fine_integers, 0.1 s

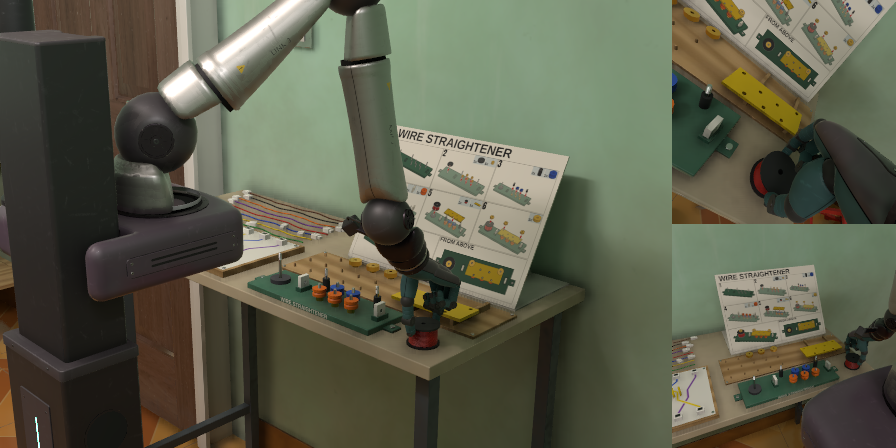R 432 -197 34, 0 0 -100, 100 1 0, 32, tips 15 14 124, 15 79 126, 7 44 70, -10 40 62, -21 39 56. Base. Camera -634 -1068 632, 67 68 -30, 71 -70 0
43183,-19742,3351,22138,22285,72,3179,1501,1442,12427,1497,7859,12561,651,4382,6973,-974,4020,6178,-2079,3938,5589,0,0,0

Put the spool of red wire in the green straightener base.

43130,-18790,5268,22139,22284,75,1681,1598,3009,12228,1626,6373,12366,651,4379,6736,-975,4016,5924,-2081,3936,5452,5,-2,0
